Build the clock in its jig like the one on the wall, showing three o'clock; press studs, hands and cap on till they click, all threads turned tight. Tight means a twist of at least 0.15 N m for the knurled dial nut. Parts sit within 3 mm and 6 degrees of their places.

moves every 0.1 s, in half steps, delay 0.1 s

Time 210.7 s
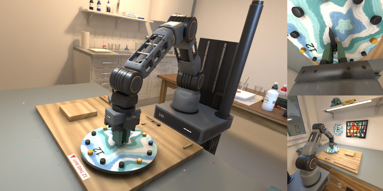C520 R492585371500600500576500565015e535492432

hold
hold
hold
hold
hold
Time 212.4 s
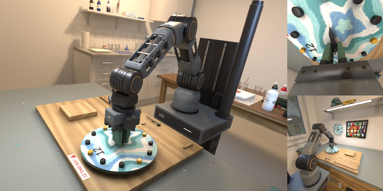C520 R492585371500600500576500565015e535493432

hold
hold
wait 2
R501472502
R504444507
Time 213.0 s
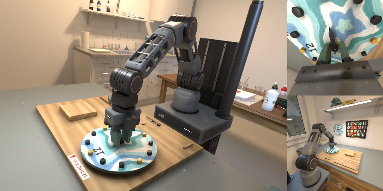C520 R492585371500600500576500565028e535493432

R521430530
R539438556
R553456574
R560476584
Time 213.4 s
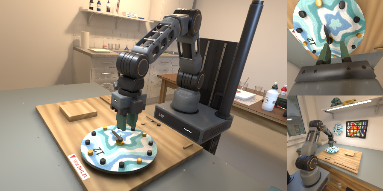C520 R496572377500600499576501565028e540484441

R563492589502498499500
R565498590
R565502590
R565506590
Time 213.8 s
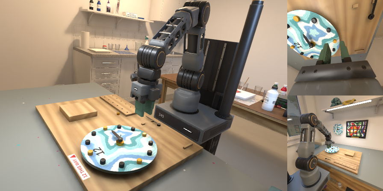C520 R510568395500600500575500566028e551475456

R563516589
R560530584
R550552569
R536568551
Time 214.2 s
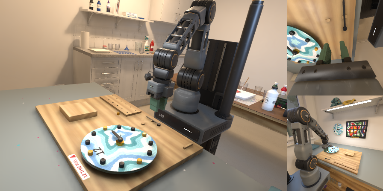C520 R523571414500600500575500566028e562471471

R520564528
R508548510
R501532502
R500518500
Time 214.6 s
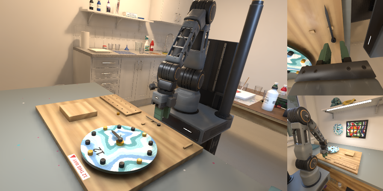C520 R529584421500600500575500566028e560471469

R500508500
hold
hold
hold
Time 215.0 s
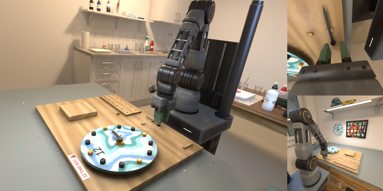C520 R529587421500600500575500566028e559471467

hold
R494510498
R491520496
R493526496
R496524499498498499500
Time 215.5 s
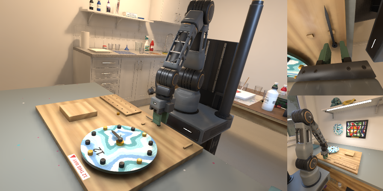C520 R527590421500600500575500566028e557472464

R500514500
R500504500500500500500
hold
R500500500500500500472
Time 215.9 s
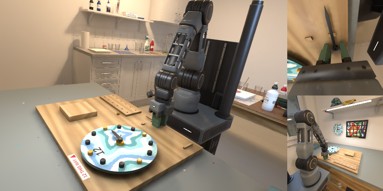C520 R527592421500600500575500567028e555473462

hold
hold
hold
hold
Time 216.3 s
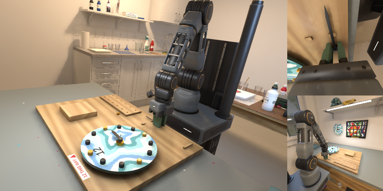C520 R527592421500600500575500567016e555473462

hold
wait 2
R498470499
R497438497500496500500
R491418487500486500500
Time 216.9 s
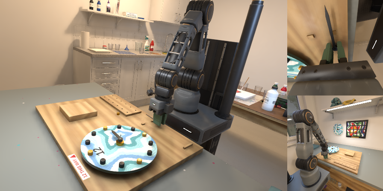C520 R527588420500600500574500567015e556472463

R482418473500476500500
R475434462502468501500
R471454459502464501500
R470472459501462498500
